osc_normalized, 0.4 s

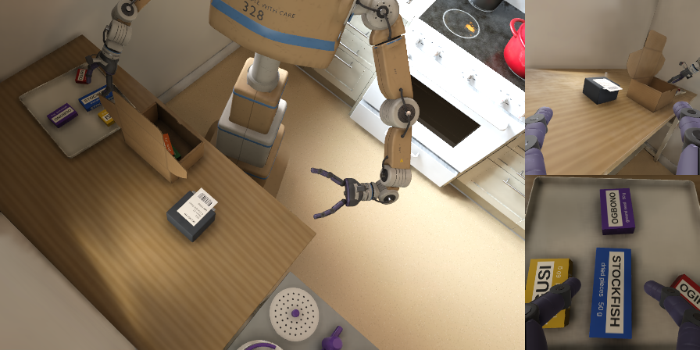R 295 -547 71, 50 -28 -82, -49 -87 0, 68, tips 0 -43 146, 0 42 147. L 440 315 185, 38 -92 -7, -88 -38 28, 126, tips 0 75 146, 0 -74 147. Base. Camera 1005 125 1286, -45 1 -89, -31 94 16

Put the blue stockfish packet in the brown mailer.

[0.003, -0.010, -0.258, -0.004, -0.011, 0.014, -0.09, 0.000, 0.000, 0.000, 0.000, 0.000, 0.000, 0.000, 0.002, -0.001, 0.000, 0.000, 0.000, -1.00, 0.000, 0.000, 0.000, 0.000, 0.000, 0.000, 0.000, 0.000, 0.000]
